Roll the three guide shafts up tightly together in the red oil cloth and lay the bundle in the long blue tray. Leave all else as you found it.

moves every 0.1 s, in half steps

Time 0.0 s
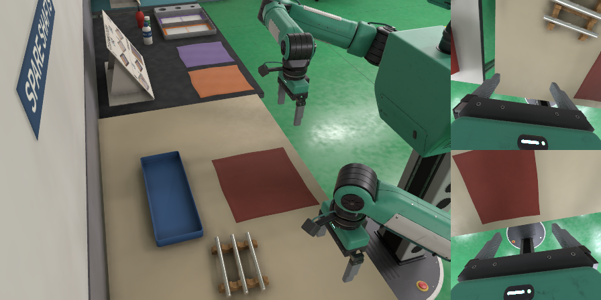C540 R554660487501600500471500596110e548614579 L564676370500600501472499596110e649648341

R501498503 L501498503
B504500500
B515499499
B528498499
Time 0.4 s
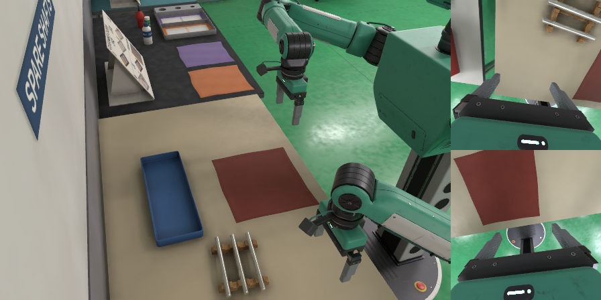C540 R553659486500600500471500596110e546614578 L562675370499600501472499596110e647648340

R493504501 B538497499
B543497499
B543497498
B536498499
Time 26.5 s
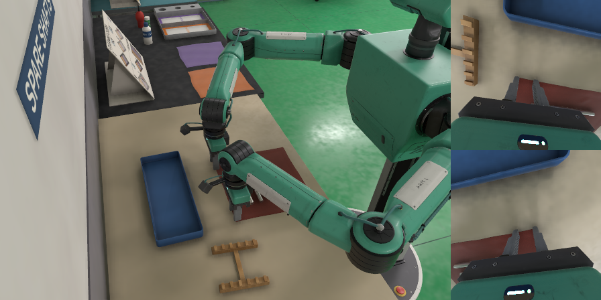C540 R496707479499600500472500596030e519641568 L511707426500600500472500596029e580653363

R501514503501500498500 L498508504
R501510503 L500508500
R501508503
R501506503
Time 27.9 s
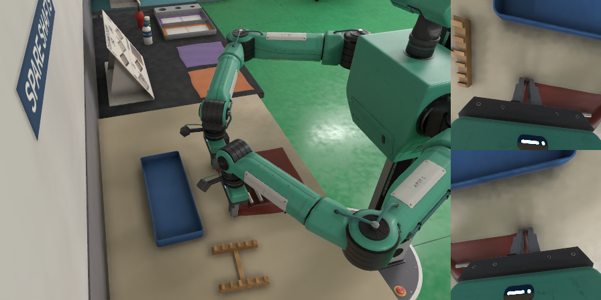C540 R496707477500600500472500596010e519641566 L510708429500600500472500596009e579653365

R506504492500500500497 L500504509500500500497
R505504494 L501504507500500500497
R504504497500500500497
hold
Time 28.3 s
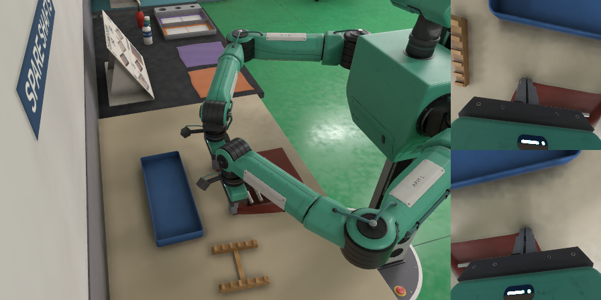C540 R497707476500600500472500596002e519641565 L510708430500600500472500596002e578653365

hold
R506488501497500505500 L507488504497500505497
R513470502497500510500 L513470505497500510500
R524456505495500515504 L523456507496500516500
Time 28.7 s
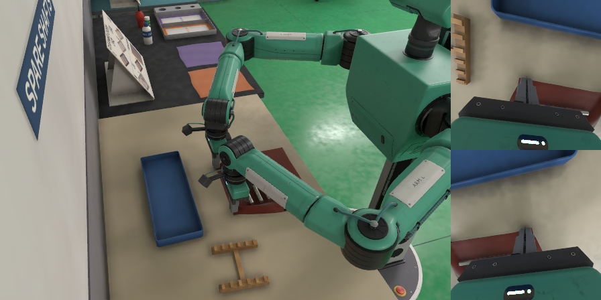C540 R498704476497600499472500596002e519640567 L510705430497600499472500596002e579652364

R536454509495500520500 L536454509495500520504
R546458515493500523500 L547460513493500523500
R554468514493500523500 L553470515493500523500
R557478515492500525500 L558480518493500523500
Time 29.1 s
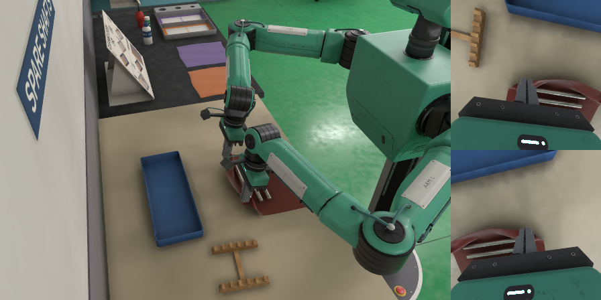C540 R507696479481598494472500596002e521635574 L520697433481598494472500596002e584649359

R561488517493500523500 L561488517493500523500
R562498515494500521500 L559498516493500523500
R555504515494500521500 L555506515494500521500
R550510512495500520500 L551512515495500520500
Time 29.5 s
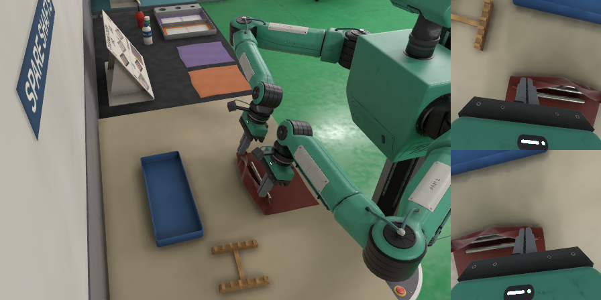C540 R518695482466594490472500596002e522634579 L530696436466593490472500596002e587649356

R546516512496500516500 L545514514496500516500
R542520510495500513500 L538518513495500513500
R536522509496500512500e497514492 L535522511496500512500
R528524507497500510500 L528526507497500510500
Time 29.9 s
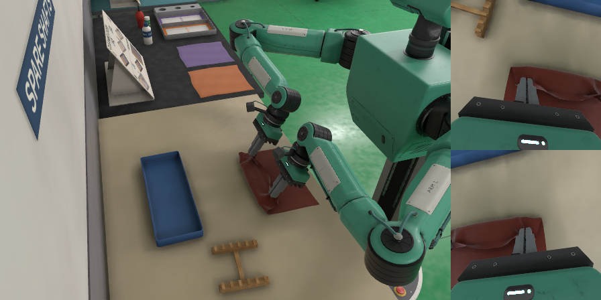C540 R527700485454588486472500596002e521637578 L540700439454588487472500596002e588652356

R520524505 L520526505
R512516504 L512516504499500502500
R505506503
R502500501499500502500
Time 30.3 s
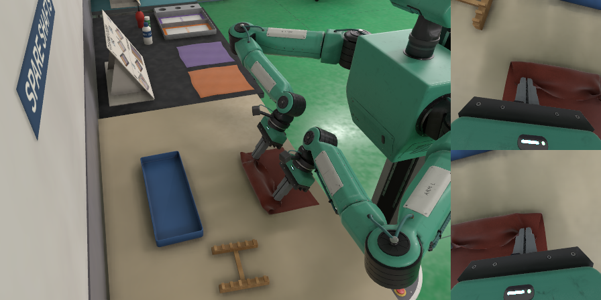C540 R530703485452587486472500596002e521640577 L542704439452587486472500596002e588655356

hold
R502498501
R502498501500500500521 L502498501500500500521
hold
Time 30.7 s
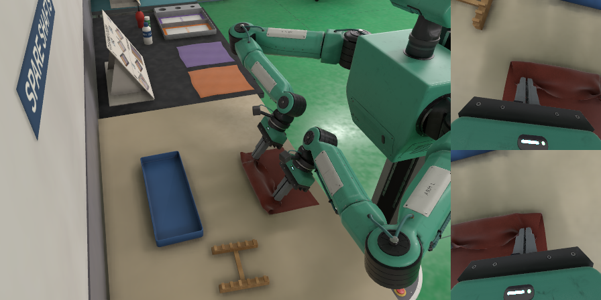C540 R530703485452586486472500596008e521640577 L542704439452587486472500596012e588655356

hold
hold
R502494501 L503496499
R508478502 L508480502
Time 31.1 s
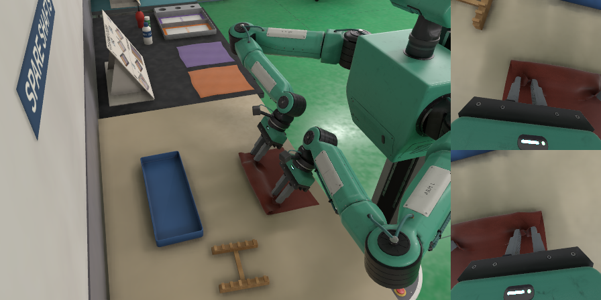C540 R530703485452586486472500596023e521640577 L542704439452587486472500596023e588655356

R520464505502500496500 L518464505501500498500
R542466514506500483500 L543464508505500485500
R563478525509502469500 L566476511509500469500
R576492532513502457500 L580490514511500456500
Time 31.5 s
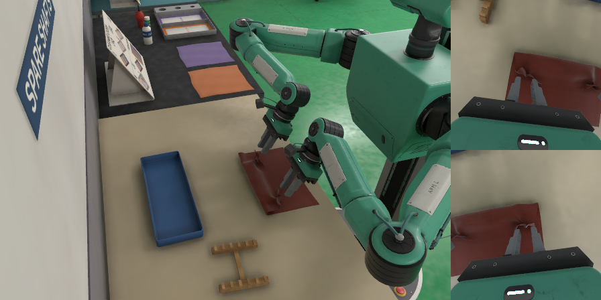C540 R536697488459590488472500596023e522636578 L548698441459590488472499596023e588652355

R581502534514500451500 L588498513514500451500
R581512534514500451500 L588508513514500451500
R576520532514500455500e504518515 L581518512513500457500
R548536520508500471500e504522506 L552534508507500472500
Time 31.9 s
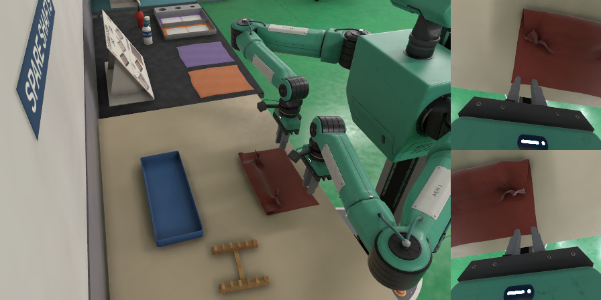C540 R554699496495600499472500596023e523638582 L568699444494600499472500596023e591654354

R521544508e503530504 L522544505502500487500
R505532503e501522503 L506530501500500496500
L502508501
hold
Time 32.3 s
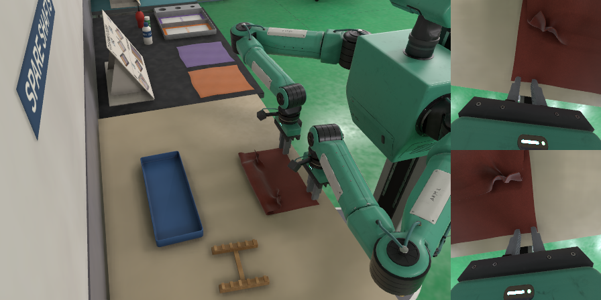C540 R556705497500600500472500596023e523641582 L570705444500600500472500596023e592658354

L502498501
R503500499500500500507 L502500501500500500507
R502504501 L498508499
R500508500 L496514500502500501500
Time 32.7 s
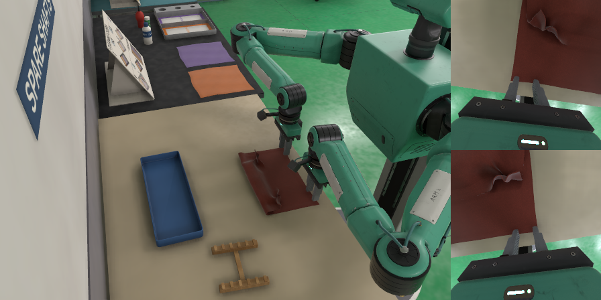C540 R556706497500600500472500596030e523642582 L570706444500600500472500596030e592658354

R500506500500498500500 L498512499
R503504499 L502506501
R503504499 L502504501
R502504501 L502504501
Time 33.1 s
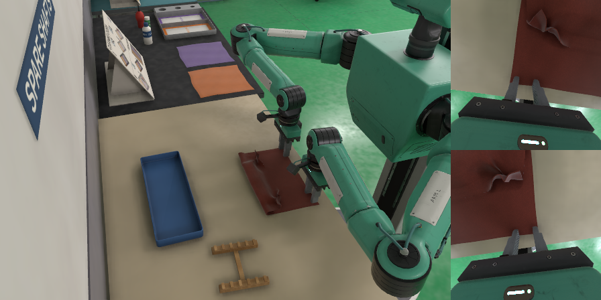C540 R556707496500600500472500596030e523643582 L570708444500600500472500596030e592659354

R502504501
R502506501
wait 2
R503504499501500498493 L502504501500500500493
R502504496 L500504504
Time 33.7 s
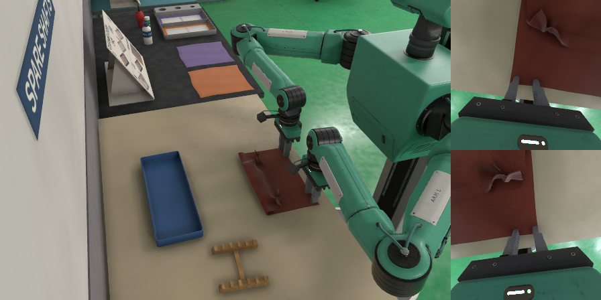C540 R556707496500600500471500596029e523643582 L570708444499600500472500596026e592659354

R503504495500500500500 L501504507500500500493
R504504493500500500493 L500504509500500500493
R505502491 L500502509501500498493
R504504493500502500494 L500502509501500498494
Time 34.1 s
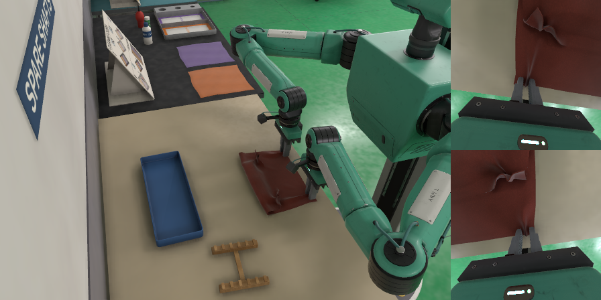C540 R556707495500600501471499596016e522643580 L569708445500600500472500596012e591660355

R504504493 L500504509500500500495
R504504493500500500497 L500504509
R504504493 L499504506500500500497
R504504497500500500497
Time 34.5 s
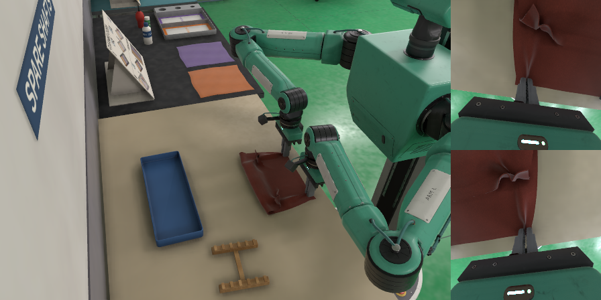C540 R557707494500600501472499596005e522643578 L569708447500600500472500596002e589660356

hold
hold
R496484498500500496500 L497484501502500496500
R490462497500500491500 L492462498504500493504
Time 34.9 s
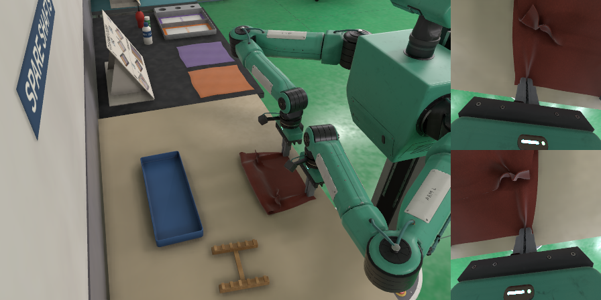C540 R557706493501600501472499596002e522642578 L569707447501600501472500596002e589659356

R478448495502500487504 L480448495504500488500
R470444494504500484500 L471444492504500484500
R456446489506500479500 L457444487506500479500
R443450485507500472500 L446448484506500474500
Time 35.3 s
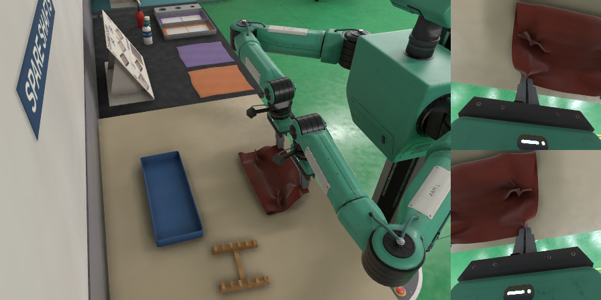C540 R550695492513599503472500596002e522637580 L562695445513599504472500596002e588654356

R431460481509500469500 L434458480508500471500e480466512
R425470480509500469500 L426470478509500469500e477460515
R423484479508500471500 L422482476509500469500e470458523
R424498477510500471500 L423494479508500471500e467470530
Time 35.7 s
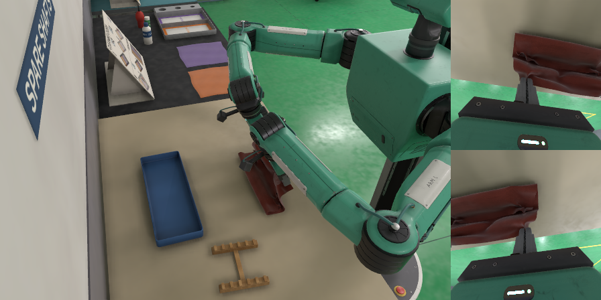C540 R534688487536593509472501596002e520637574 L546689440535593511472500596002e583646359

R428508479509500473500 L428506479507500472500e464470536
R433516482507500477500 L431516481507500477500e461468541
R442524486505500480500 L439522483505500480500e462478544
R451530486506500483500e493510443 L449526485505500482500e468496542
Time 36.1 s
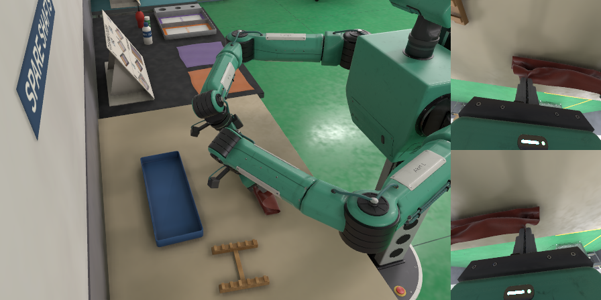C540 R519691482553584514472501596002e518642563 L531692436552584516472500596002e575640367

R457532487505500487500e495498444 L457530487505500487500e469506540
R461532489505500489500e496506446 L463534488504500488500e469504545
R471534492504500493500e499518457 L471534490502500492500
R479536494503500495500 L478534495501500494500
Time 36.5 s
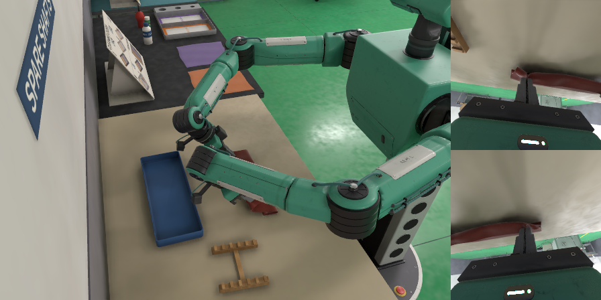C540 R510698480561578517472501596002e518643553 L522699433560578518472500596002e569641375

R486534497 L484534496
R490530497501500498500 L488530496501500498500
R496518498 L496518498
R500506500
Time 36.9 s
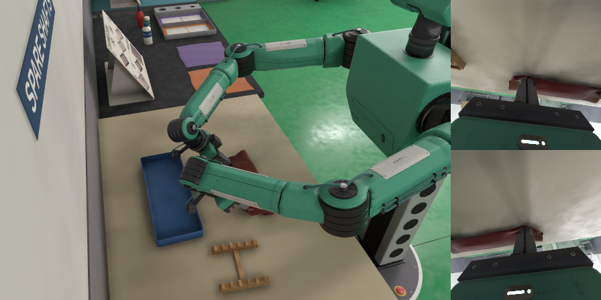C540 R507704479562576518472500596002e518647549 L519705433562577519472499596002e567645379

hold
hold
hold
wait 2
R502498501500500500528 L502498501500500500528
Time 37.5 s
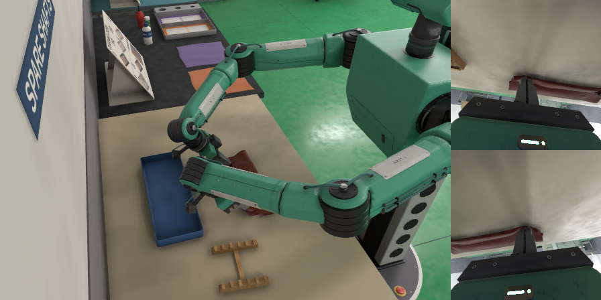C540 R507704479562576518472500596002e518647549 L520705433561577519472499596002e568645379

hold
hold
hold
R498488499e497490487 L498488499
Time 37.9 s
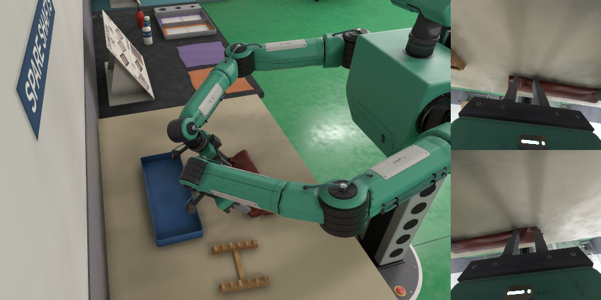C540 R507704479562576518472500596030e518647549 L519705433561577519472499596030e567645379

R488470496e497468480 L488468496e487484516
R487458495502508505500e498460490 L488458496496492503500e492458507
R497462496505524512500e499466515 L497464501487476507500e505454489
R511478501509538518500e501474538 L512478504481462511500e520466470
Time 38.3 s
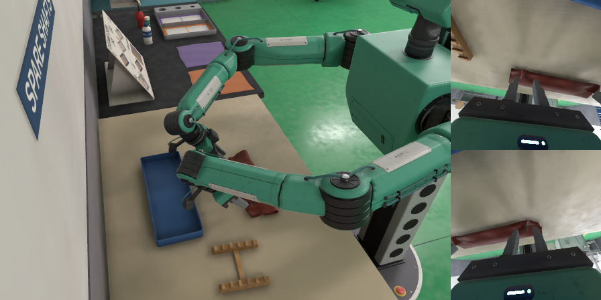C540 R505698478560578514480498598030e518639550 L517698432558579520464503593030e568638378

R518488505512548522500e502474550 L520488505478452512500e529474456
R522494505513550522500 L524494505478450512500e535474453
R522498505513550522500 L526500506478450513500e533482456
R522498505511550523500e506490550 L522498505478450513500e534488459
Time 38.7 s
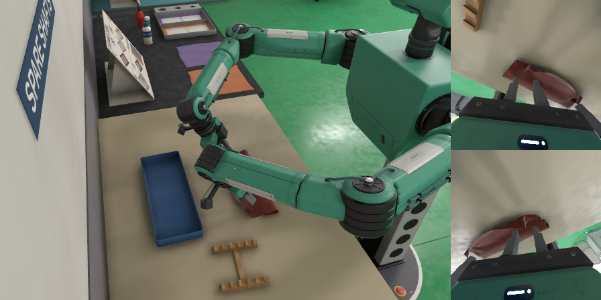C540 R509697479550587503516488598030e518633562 L522697433543587524433512574030e575632368

R521496506511552523500 L523498503478448513500e531480464
R521496508511552523500 L523496503478448513500
R519494507511550523500 L525496504478450513500
R521496508512550522500 L525496504478450512500
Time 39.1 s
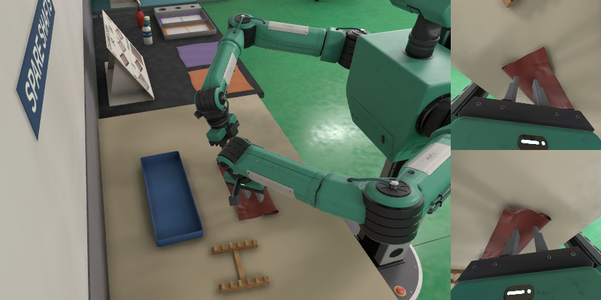C540 R513696480533594494553486584030e520628571 L526697434525594522410514542030e582626361

R521496508513550522500 L523496503478450512500
R521496508513550522500 L524496501478450513500
R521494508511550523500 L525496499478450513500e511456501
R520494510512550522500e506460496 L525496499478450512500
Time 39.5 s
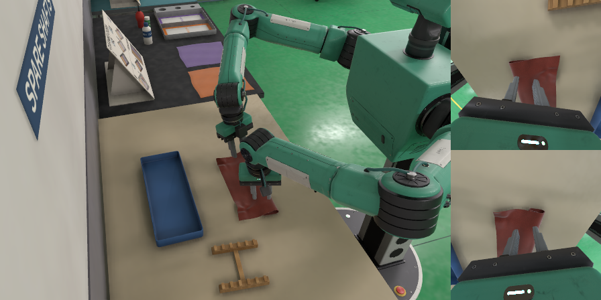C540 R517696482515599494582491557030e522621575 L531697434510599513401509504030e586617359

R520494510512548522500 L524494501478452512500
R516494508509540518500 L520496501481462511500
R512496506505526512500 L514498498487474507500
R507498504504514506500 L509498500494484504500
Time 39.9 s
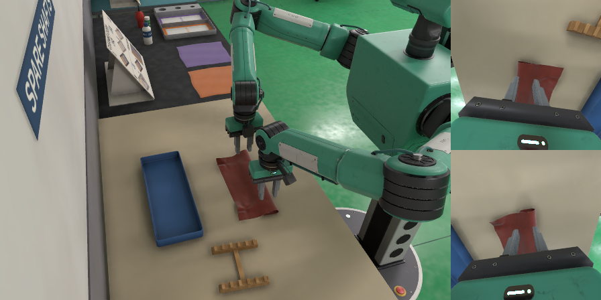C540 R520695484501600499595499531030e523614573 L535696434500600501403501475030e586611361

hold
R502498501502502501500
hold
hold
